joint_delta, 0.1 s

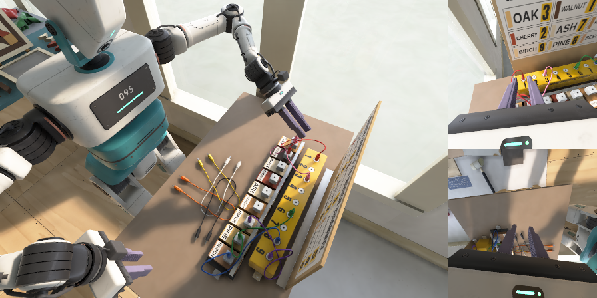R joints 92 76 -82 116 104 -86 -34, 400 -297 171, 7 25 -97, -96 26 0, 33. L joints 91 72 -97 120 42 -48 -118, 585 298 180, 80 -10 -59, -11 -99 1, 27. Torso joints 342. Base. Camera 655 -271 788, -35 49 -80, 84 53 -4

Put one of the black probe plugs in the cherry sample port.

R502500502499502497501500 L575387497528588273625503 T498 B500500500
